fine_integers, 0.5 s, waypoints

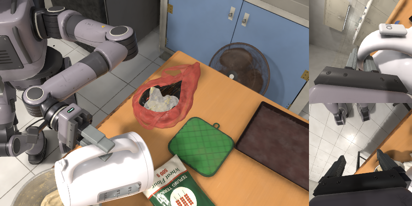R 336 67 292, 0 0 -100, 0 100 0, 94. L 582 412 332, 64 76 -12, 11 -25 -96, 23. Camera 885 479 915, -58 8 -81, 11 99 1
33561,6656,29154,15,-31406,12,9400,58244,41209,33206,-17025,3913,-7108,2295

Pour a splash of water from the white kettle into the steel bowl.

33497,6592,29198,10,-31417,-1,9400,58044,41007,33625,-16806,4016,-6985,1350
